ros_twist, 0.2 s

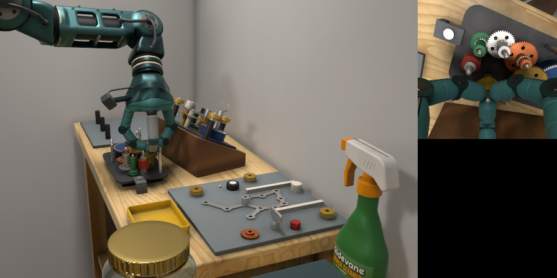R 326 -217 51, 0 1 -100, 73 68 0, 6, tips 0 -11 136, 10 6 136, -10 6 136. Base. Camera -384 -744 379, 83 46 -32, 49 -87 1

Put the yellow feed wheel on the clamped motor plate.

twist: {linear: {x: 0.000, y: 0.000, z: -0.007}, angular: {x: 0.00, y: 0.00, z: 0.00}}
gripper: {position: 0.000}
thumb: {thumb_x: 0.000, thumb_y: -0.020, thumb_z: 0.015}
index: {index_x: 0.040, index_y: 0.027, index_z: 0.037}
middle: {middle_x: -0.035, middle_y: 0.020, middle_z: 0.031}
cmd_vel: {linear: {x: 0.000, y: 0.000}, angular: {z: 0.00}}
